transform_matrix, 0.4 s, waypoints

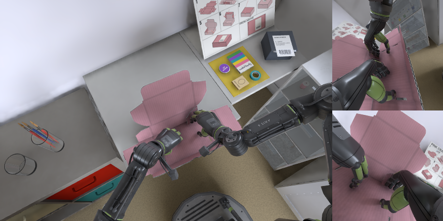R 487 -118 24, 24 15 -96, 97 -8 23, 39, tips 15 19 124, 21 73 125, 4 74 125, -13 75 122, -28 77 109. L 467 14 17, 5 1 -100, -29 96 0, 49, tips 15 -15 124, 21 -79 125, 4 -79 125, -12 -80 121, -28 -82 109. Base. Camera 286 116 903, 34 -17 -92, -49 -87 -2
right matrix: 0.044 0.971 0.237 0.487 0.985 -0.081 0.151 -0.118 0.166 0.227 -0.960 0.024; gripper: 0.039; thumb: 0.015 0.019 0.124; index: 0.021 0.073 0.125; middle: 0.004 0.074 0.125; ring: -0.013 0.075 0.122; little: -0.028 0.077 0.109
left matrix: -0.956 -0.290 0.046 0.467 -0.290 0.957 0.010 0.014 -0.047 -0.004 -0.999 0.017; gripper: 0.049; thumb: 0.015 -0.015 0.124; index: 0.021 -0.079 0.125; middle: 0.004 -0.079 0.125; ring: -0.012 -0.080 0.121; little: -0.028 -0.082 0.109
base: 0.000 0.000 0.000

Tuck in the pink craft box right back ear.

right matrix: 0.039 0.964 0.265 0.492 0.987 -0.079 0.143 -0.115 0.158 0.256 -0.954 0.022; gripper: 0.040; index: 0.021 0.074 0.125; little: -0.027 0.076 0.109
left matrix: -0.957 -0.288 0.040 0.465 -0.288 0.957 0.023 0.016 -0.045 0.010 -0.999 0.006; gripper: 0.035; thumb: 0.015 -0.019 0.123; index: 0.021 -0.074 0.125; middle: 0.003 -0.079 0.125
